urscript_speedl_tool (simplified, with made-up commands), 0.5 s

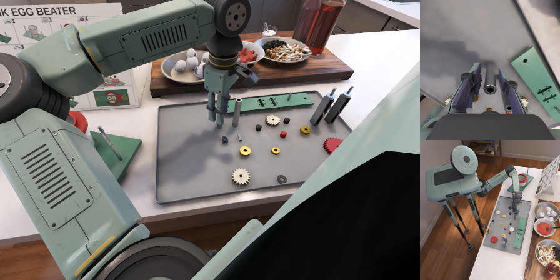R 30 355 397, 0 100 0, 52 0 85, 36. Base. Head -40 50. Camera 421, 0 77 64, 100 0 0

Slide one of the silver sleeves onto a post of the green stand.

speedl(in_tool([0.001, 0.001, 0.001, 0.00, 0.00, -0.02]), a=5)
rq_move(255)
set_base([0.000, 0.000, 0.000])
set_head([0.00, 0.00])
